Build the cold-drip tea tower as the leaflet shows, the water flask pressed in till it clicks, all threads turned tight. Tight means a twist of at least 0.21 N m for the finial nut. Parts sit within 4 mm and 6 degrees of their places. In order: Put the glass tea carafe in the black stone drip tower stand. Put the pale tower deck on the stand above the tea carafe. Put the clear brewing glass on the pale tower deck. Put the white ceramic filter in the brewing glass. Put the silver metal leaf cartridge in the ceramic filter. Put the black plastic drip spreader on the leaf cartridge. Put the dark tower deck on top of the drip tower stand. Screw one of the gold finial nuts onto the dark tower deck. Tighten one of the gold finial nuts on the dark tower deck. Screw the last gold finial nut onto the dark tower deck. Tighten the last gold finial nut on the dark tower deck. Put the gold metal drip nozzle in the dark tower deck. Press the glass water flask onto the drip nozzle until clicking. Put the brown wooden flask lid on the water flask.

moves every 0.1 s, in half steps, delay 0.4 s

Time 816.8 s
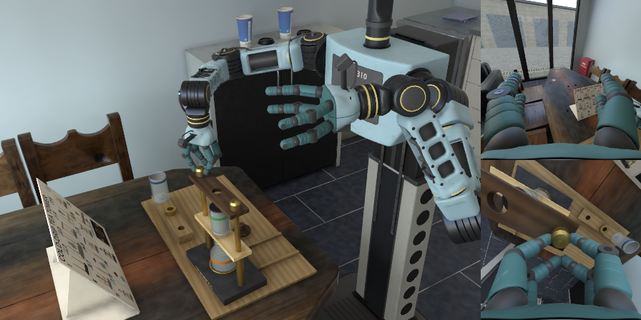C531 R464668526500600501419499559020t518482630i519518631m481506627r481494627e483621600 L511586430401507490489498599112t519566631i519434631m481434631r481566631e605647431

R500500508500458500500t500493500i500507500m500513502r500488502e499490504
R495498515500406500500m500514503r500486503
R490498520500370500500t500498501i500503500m500513503r500487503
R486498521500350500500m500509502
R481500518500342500500t500501500r500495501
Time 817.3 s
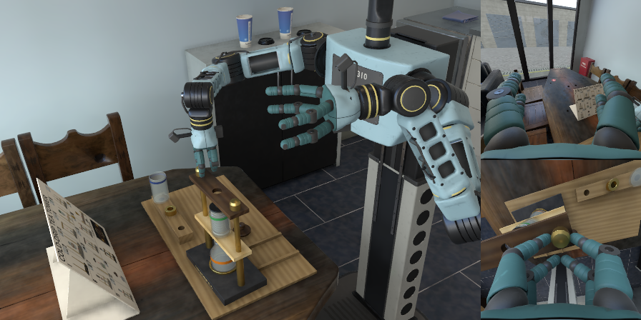C531 R466668523500600500477500597026t518479631i519521631m481508627r481491628e483623597 L511586430401507489489498599112t519566631i519434631m481434631r481566631e605647431

R478500513500338500500e499488504
R477500507500336500500m500502500r500498500e497484496
R476498501500336500500
R477498497500336500500
R478498490500336500500
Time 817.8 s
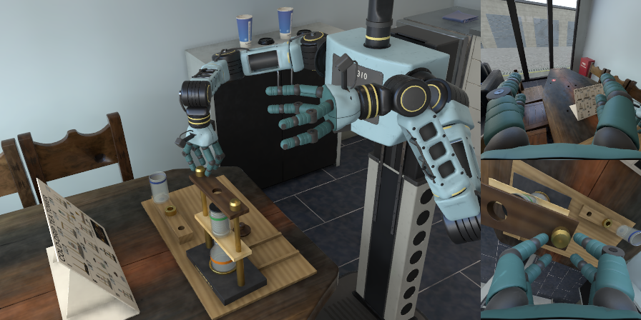C531 R464668526500600500414500551035t518475632i519526631m481524631r481477631e483621600 L511586430401507490489498599112t519566631i519434631m481434631r481566631e605647431

R483500485500336500500
R486500481500336500500
R492500479500338500500e498490472
R495498477500338500500e498486470
R501498477500338500500
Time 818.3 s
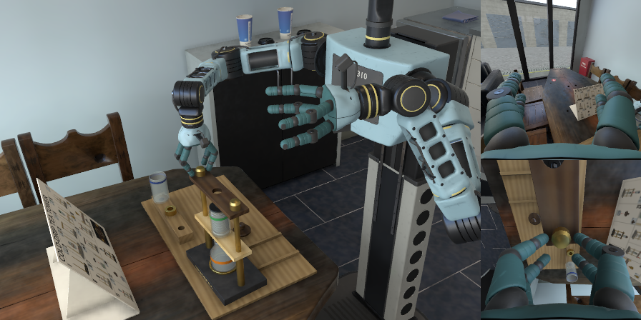C531 R459668526500600500416500446035t518475631i519526631m481525631r481475631e483619599 L511586430401507489489498599112t519566631i519434631m481434631r481566631e605647431

R508498478500336500500
R512500479500336500500
R517500482500336500500
R521500485500336500500e501496487
R525498491500336500500e501494494
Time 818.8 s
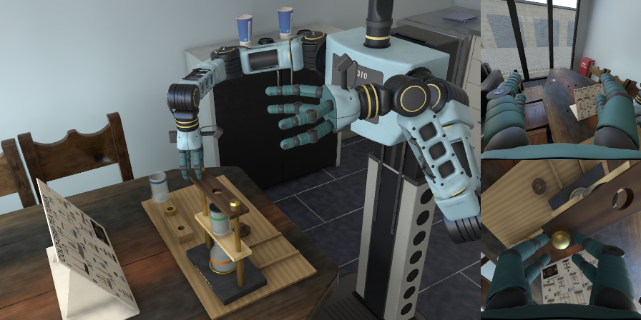C531 R457668522500600500510500401035t518475631i519526631m481525631r481475631e483617594 L511586430401507489489498599112t519566631i519434631m481434631r481566631e605647431

R528498496500338500500e500494500
R527500503500338500500e499494506
R526498507498338500500e499494513
R523498514500338500500t500502500i500497500m500498500r500502500
R522498516500348498500t500509500i500491500m500492500r500508500
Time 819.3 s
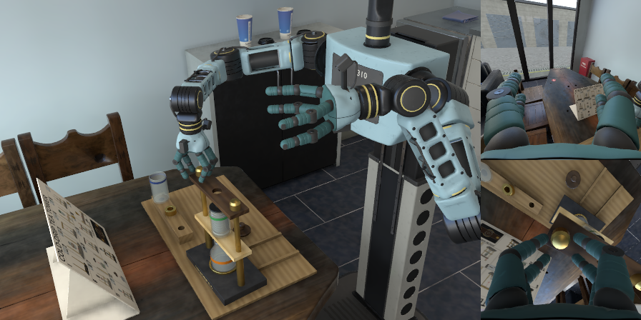C531 R460668518500600501594500466035t518475631i519526631m481525631r481475631e483617591 L511586430401507489489498599112t519566631i519434631m481434631r481566631e605647431

R518500517500366500500t500504499i500493498m500494499r500506499
R511500514500402500500t500505500i500494500m500496500r500505500
R506500511500442500500t501499500i500499500m500496500r500504500
hold
Rm500496500r500504500
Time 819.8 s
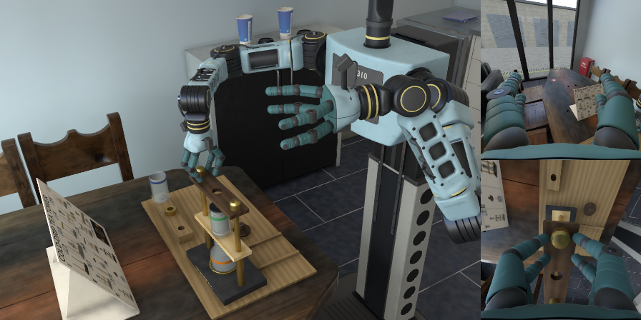C531 R465668519500600500574500568030t518477631i519523631m481524631r481477631e483616594 L511586430401507490489498599112t519566631i519434631m481434631r481566631e605647431

Rt500502500i500496499m500499500r500502500
Rt500508498i500489496m500492497r500508497
R500498500500508500500t500512496i500482493m500486494r500515494
R500498498500528500500t500513495i500480492m500484493r500516493
R497498495500558500500t500513496i500479492m500487495r500513495
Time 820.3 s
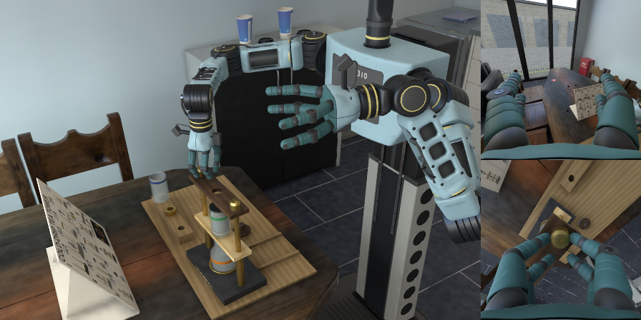C531 R466668520500600500538500592025t519479631i519520631m481517631r481483631e483616595 L511586430401507489489498599112t519566631i519434631m481434631r481566631e605647431

R492498489500598500500t500513496m500492497r500508497e500498482
R487498486500630500500e500494482
R481498488500650502500
R478498492500658502500
R477498497500662502500
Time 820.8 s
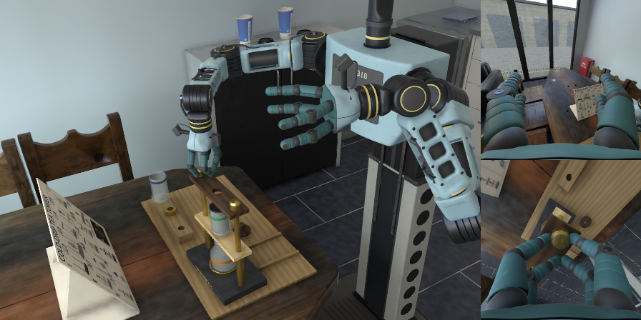C531 R466668520500600500549500587020t519481630i519518631m481506627r481495627e483617595 L511586430401507489489498599112t519566631i519434631m481434631r481566631e605647431

R476498503498664500500
R475498509498664500500
R479498515500664500500e500500502
R482498520500664500500
R486498523500664502500
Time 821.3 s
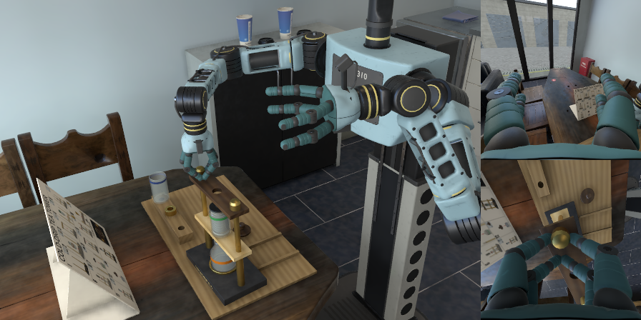C531 R462668517500600501599500510020t519482631i519518631m481506627r481495627e483616591 L511586430401507489489498599112t519566631i519434631m481434631r481566631e605647431

R491498526500662502500
R496498527500662500500
R502498528500662500500e500502518
R508498529500664500500
R514498526500664500500
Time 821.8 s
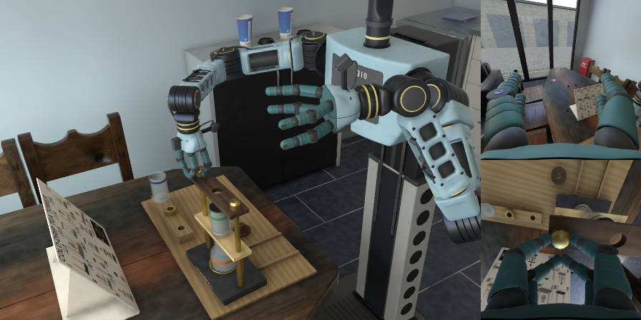C531 R457668520500600500553500415020t519481631i519518631m481506627r481495627e483617592 L511586430401507489489498599112t519566631i519434631m481434631r481566631e605647431

R519498523500664500500
R523498520500664500500
R525498513500664500500e503508516
R528498508500664500500e502506510
R529498502500662500500e501502504
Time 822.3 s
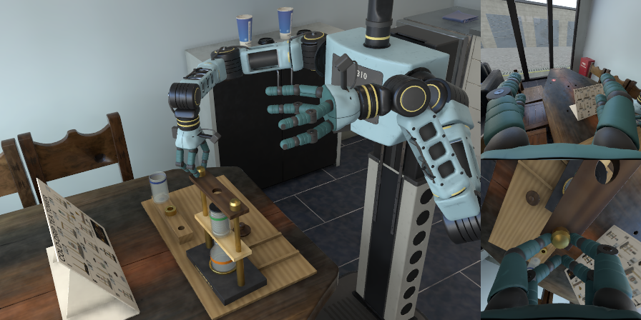C531 R457668525500600500448500414020t519482631i519518631m481506627r481495627e483618597 L511586430401507490489498599112t519566631i519434631m481434631r481566631e605647431

R528500496498662500500
R525500491498662500500
R524498487498664500500
R519498484500656500500t500508497i500486495m500495497r500505497
R513498483500632500500t500502499i500497499m500499499r500501499e500506482
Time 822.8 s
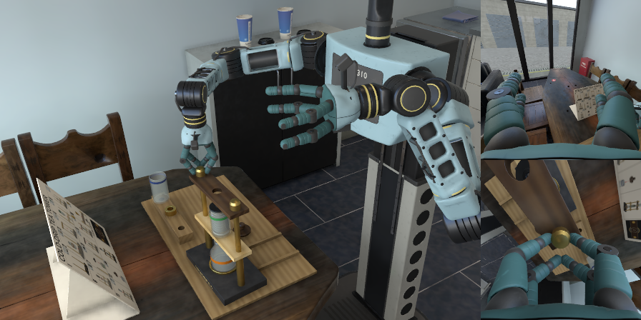C531 R462669527500600501400499508020t519482631i519518631m481506627r481495627e483620600 L511586430401507490489498599112t519566631i519434631m481434631r481566631e605647431

R508498488500596500500t500498500i500502500m500502500r500498500
R505498495500544500500t500496500i500504500m500504500r500496500
R501500504500488500500t500494500i500506500m500509501r500491501
R497500513500430500500t500493500i500507500m500513503r500486503
R492500520500388500500t500497500i500504500m500513503r500486503
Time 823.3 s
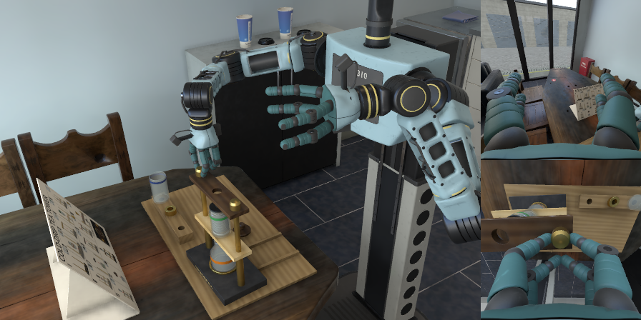C531 R466669524500600501458499591021t519481631i519519631m481507627r481494627e483622598 L511586430401507489489498599112t519566631i519434631m481434631r481566631e605647431

R488498521500360500500m500510502r500489502
R484498520500346498500m500506501r500493501e499486513
R479498515500340498500m500504501
R475500509500338498500
R474498503500338500500
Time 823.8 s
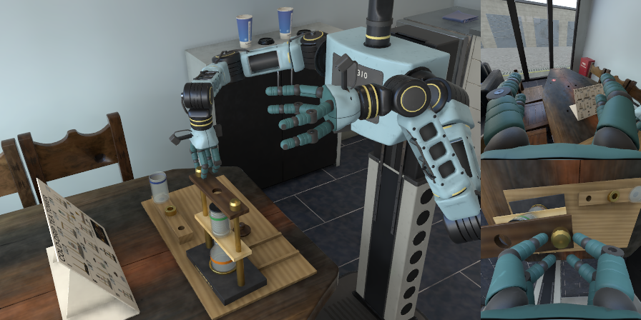C531 R466669525500600501451499587036t519474631i519526631m481519630r481482630e483622598 L511586430401507489489498599112t519566631i519434631m481434631r481566631e605647431

R477498499500338500500
R478498494500338500500e497486484
R481498488500336500500
R482498483500336500500
R488498480500336500500
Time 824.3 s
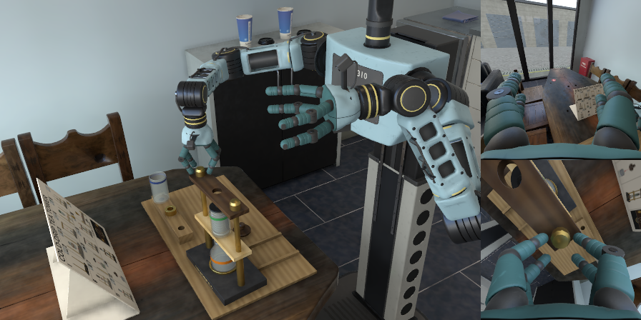C531 R461669527500600500400500500035t519474631i519526631m481525631r481475631e483620600 L511586430401507489489498599112t519566631i519434631m481434631r481566631e605647431

R493500477500338500500
R499500476500338500500e501494473
R505500476500338500500e501492475
R510498478500338500500e499488476
R514498481500338500500
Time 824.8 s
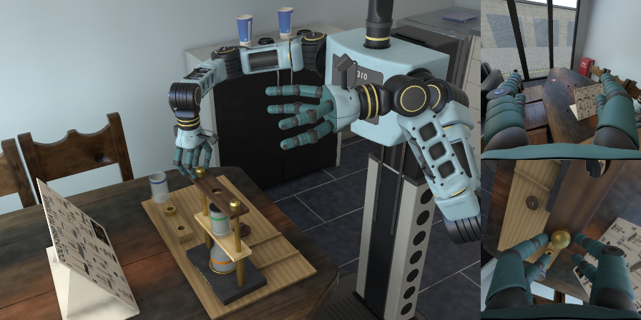C531 R457668524500600501455501411035t519474631i519526631m481525631r481475631e483618596 L511586430401507489489498599112t519566631i519434631m481434631r481566631e605647431

R519498484500338500500
R522498487500338500500
R525498493500338498500
R528500498500338498500e500496502
R527498504500336498500e500490508
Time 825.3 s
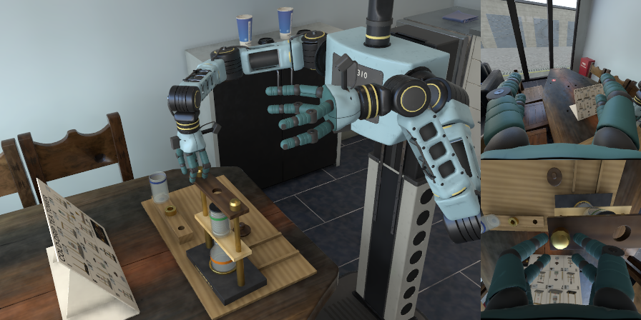C531 R458669519500600501559501420035t519474631i519526631m481525631r481475631e483617592 L511586430401507489489498599112t519566631i519434631m481434631r481566631e605647431

R527498511500336500500
R524500515500342500500t500508500i500491500m500492500r500507500
R520500516500358500500t500502500i500496499m500497499r500502500
R513500516500384500500i500498500m500499500
R509498512500424500500t500499500i500494500m500495500r500504500
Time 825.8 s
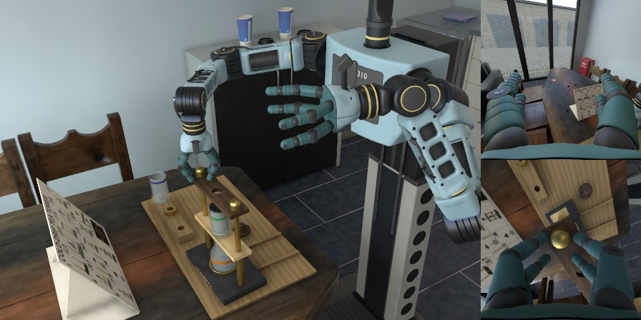C531 R462668518500600500599500517035t519474631i519526631m481525631r481475631e483617591 L511586430401507489489498599112t519566631i519434631m481434631r481566631e605647431

Ri500495500m500496500
Ri500495500
Ri500500499m500495500r500504500
Rt500502500i500496499m500498500r500502500
Rt500507498i500488496m500491497r500509497
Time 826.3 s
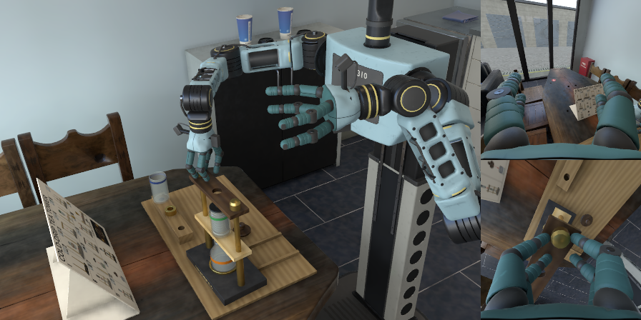C531 R466668520500600500547500588028t519477631i519521631m481522631r481478631e483616595 L511586430401507490489498599112t519566631i519434631m481434631r481566631e605647431

Rt500511497i500481493m500485494r500515494
R500500500500510500500t500511496i500479492m500484493r500516493
R497500496500530500500t500512496i500478491m500487494r500513494
R494498493500562500500t500512496r500508496
R491498488500598500500r500508497e500500482
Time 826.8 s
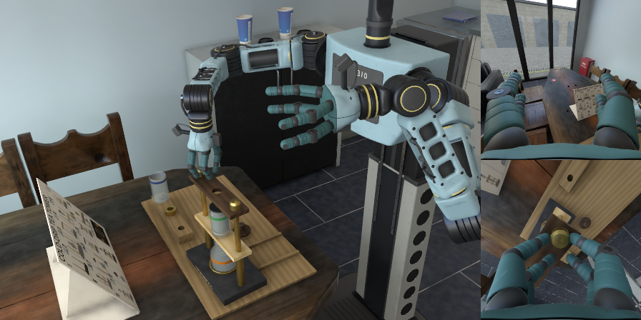C531 R466668520500600500542500591023t519479631i519518631m481515630r481485630e483616595 L511586430401507489489498599112t519566631i519434631m481434631r481566631e605647431

R485498487498626500500e500500482
R481498488498644500500e500500482
R478500492500650502500e500498482
R477500497500654502500
R476500503500654502500
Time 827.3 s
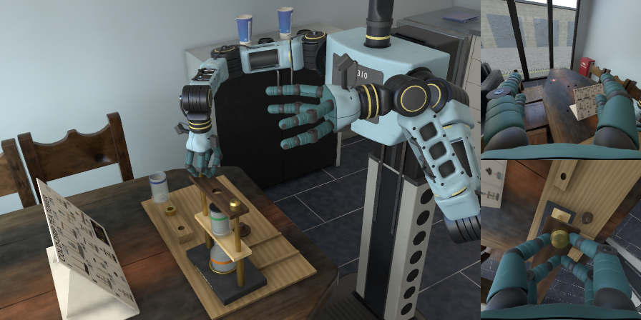C531 R465668519500600501564499577020t519481630i519517631m481506627r481494627e483617594 L511586430401507489489498599112t519566631i519434631m481434631r481566631e605647431

R477500507500654500500
R478500513500654500500
R481498518500654500500e499500506
R484498522500654502500
R489498525500654502500
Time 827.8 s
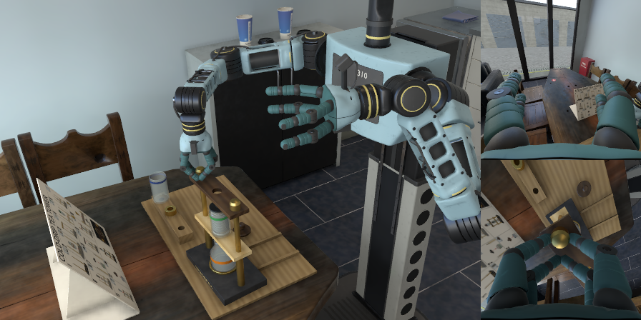C531 R461669517500600501599500487020t519481630i519517631m481506627r481494627e483617591 L511586430401507489489498599112t519566631i519434631m481434631r481566631e605647431

R493498526500654502500
R499500527500654500500
R506500527500654500500e500502520
R510500527500654500500
R513498524500644500500
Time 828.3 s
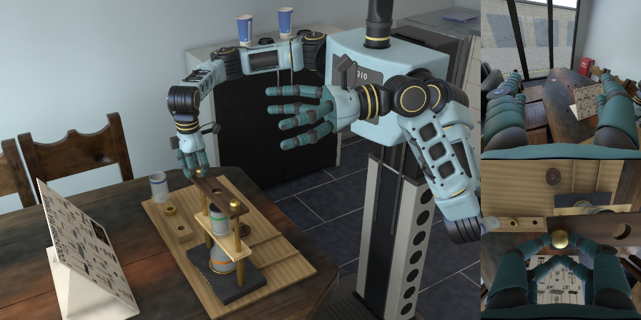C531 R457669520500600501539500408020t519481630i519517631m481506627r481494627e483617592 L511586430401507489489497599112t519566631i519434631m481434631r481566631e605647431

R514498518500620500500
R513498512500588500500
hold
R505498505500524500500
hold
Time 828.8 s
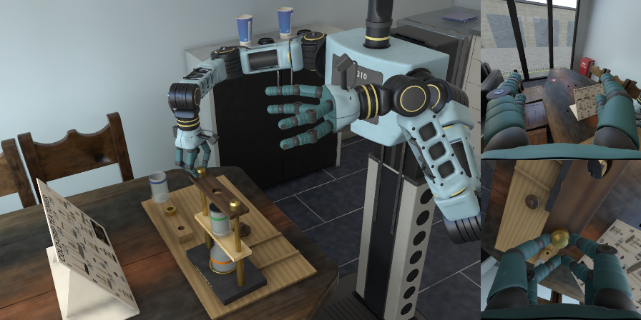C531 R457669525500600500441500420020t519481630i519517631m481506627r481494627e483618597 L511586430401507490489498599112t519566631i519434631m481434631r481566631e605647431

hold
hold
hold
R505498503500502500500t500520492i500467482m500481489r500519489
Rt500530484i500455467m500469476r500531476
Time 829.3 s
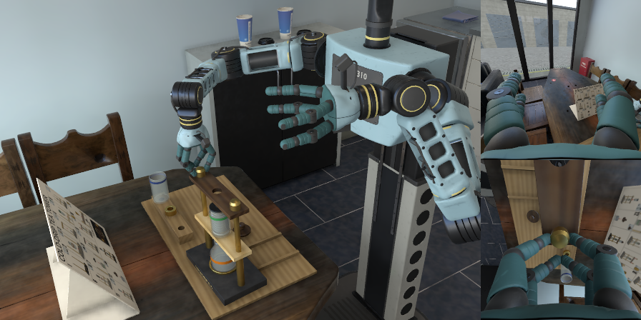C531 R459669526500600500415500448020t519481630i519517631m481506627r481494627e483619599 L511586430401507490489498599112t519566631i519434631m481434631r481566631e605647431

R505498503500504500500i500454466m500469475r500531475
R505498503500504500500t500530484i500454465m500468475r500532475
R505498503500506500500
R505498503500512500500
R507498505500520500500
R507498505500530500500
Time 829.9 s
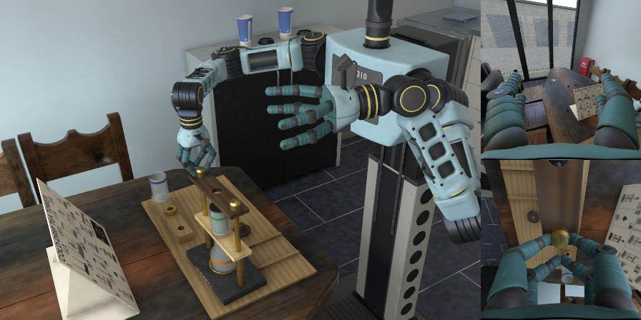C531 R459669526500600500414500449019t518482630i519517631m481505627r481495627e483619599 L511586430401507489489498599112t519566631i519434631m481434631r481566631e605647431

R509498506500540500500
R511498506500546500500
R511498506500550500500
R511498504500552498500
R511498504500552498500
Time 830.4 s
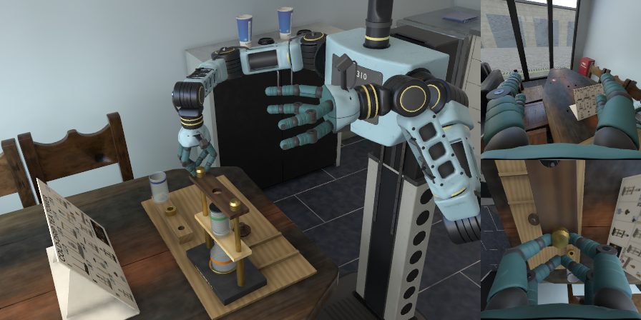C531 R459669526499600500408500460019t518482630i519517631m481504627r481495627e483620599 L511586430401507489489498599112t519566631i519434631m481434631r481566631e605647431

R511498504500552498500e500498500
R513498503500552500500
R513498501500552500500
R513498501500554500500
R513498501500554500500
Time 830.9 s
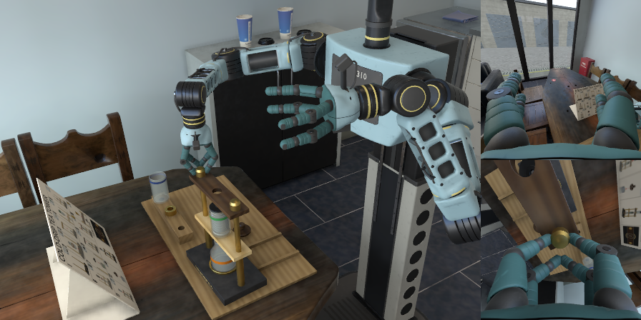C531 R461669527500600500400500492019t518482630i519517631m481504627r481495627e483620600 L511586430401507489489498599112t519566631i519434631m481434631r481566631e605647431

R512498500500552500500
R510498500500544500500t502530484i499454464r500531474
R502498502500498500500i499453464
Ri499453464
Ri499453464
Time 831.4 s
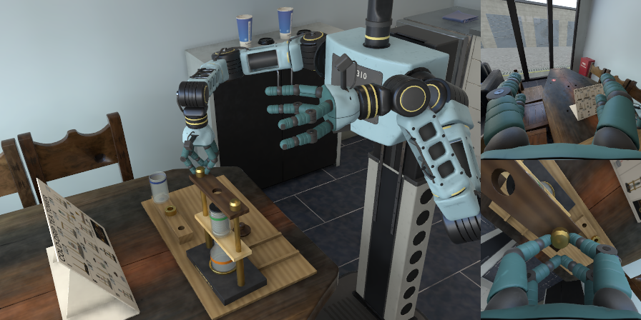C531 R462669527500600500404499526019t517482630i519517631m481504627r481495627e483620601 L511586430401507489489498599112t519566631i519434631m481434631r481566631e605647431

Ri498453464
Ri498454464
Rt501527486i498456469m500471478r500529478
Rt500513495i499477490m500486492r500515492
Rt500499500i500501500m500501500r500499500
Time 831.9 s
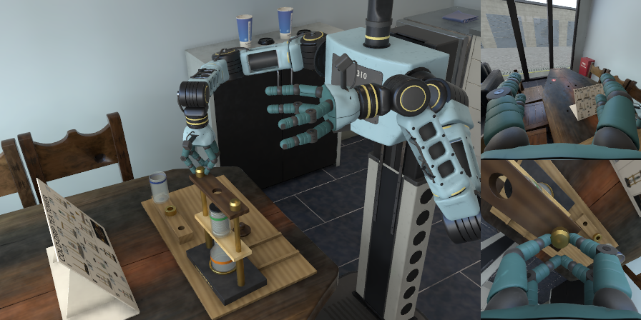C531 R463669527499600500404499529019t518482630i519517631m481504627r481495627e483621600 L511586430401507489489498599112t519566631i519434631m481434631r481566631e605647431

Rt500497500i500503500m500502500r500497500
Rt500496500i500504500m500504500r500496500
Rt500489500i500511499m500516502r500484502
Rt500490501i500511499m500518503r500482503
Rt501495501i500507500m500517503r500484503
Rm500511502r500490502
Rr500494501
hold
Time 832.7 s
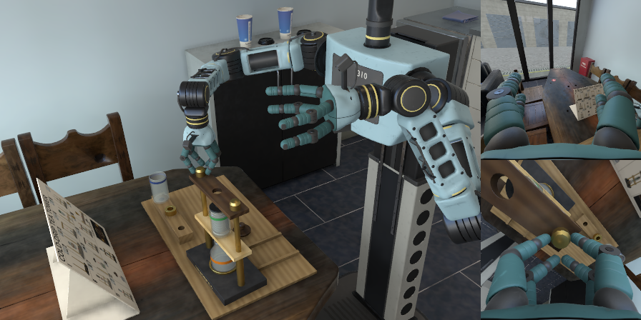C531 R463669527499600500404499529030t518476630i519523631m481510628r481489628e483621600 L511586430401507489489498599112t519566631i519434631m481434631r481566631e605647431

Ri500499500m500502500
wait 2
R502486502
R501468504
R499440506498502500500
R497420513496504501500
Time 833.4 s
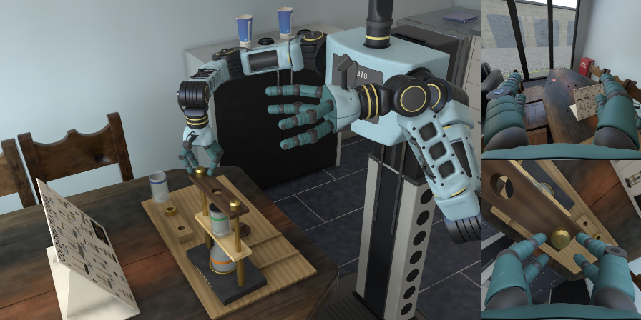C531 R463669527500600500404499529042t519471631i519529631m481528631r481472631e483621600 L511586430401507489489498599112t519566631i519434631m481434631r481566631e605647431

R487422533493508504500
R477442556487514505500t500494500i500506500m500506500r500494500
R463482577479522508500t500493500m500507500r500493500
R453518589473530510500i500506500e532510616
R449552588470534514500e541516618
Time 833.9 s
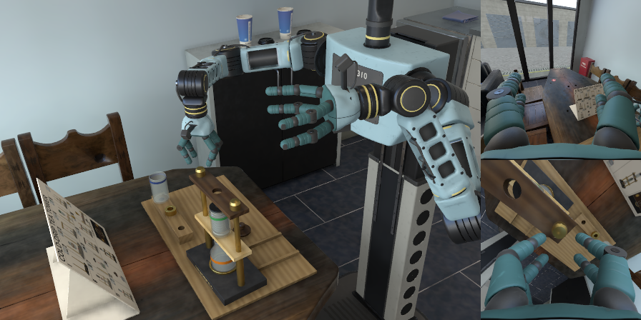C531 R462660528499600499405499530042t519471631i519529631m481529631r481472631e483619601 L511586430401507489489498599112t519566631i519434631m481434631r481566631e605647431

R448572582469534517500
R450590572469534519500
R450600564469534519500
R451610557470536521500
R452616553470536523500
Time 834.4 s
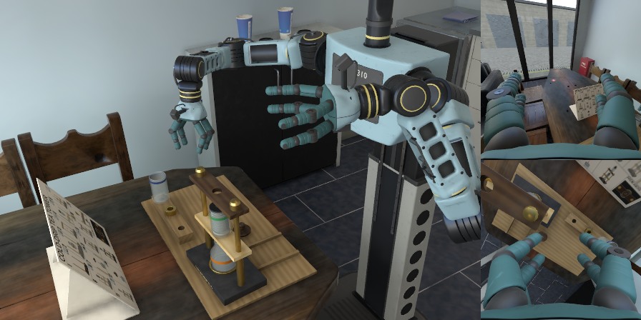C531 R454660542491598485411499546054t519464631i519535631m481535631r481465631e487618618 L511586430401507490489498599112t519566631i519434631m481434631r481566631e605647431

R453620549472536524500
R452622545473536526500
R454626542475536528500
R453630540476536530500
R455634538478534531500
